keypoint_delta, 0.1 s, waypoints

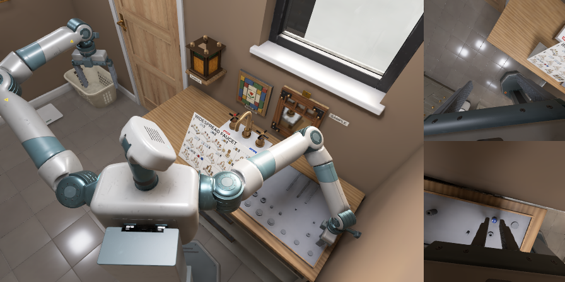R 540 1232 401, 0 100 0, -61 0 -80, 30. L -490 765 942, 0 100 0, 100 0 -2, 128. Base. Camera 1279, 2 78 63, 100 -2 0

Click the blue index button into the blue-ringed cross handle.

R500512500500501499501501499 L500500500500500499500500499 B500500500
